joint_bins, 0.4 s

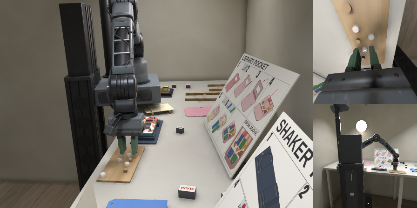R joints 91 53 84 0 42 11, 56 -529 34, 1 -1 -100, -98 20 -1, 24. Torso joints 525. Base. Camera 120 -1320 401, 3 96 -28, 100 -5 -5

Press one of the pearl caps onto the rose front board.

128 132 127 128 125 128 66 128 128 128 128
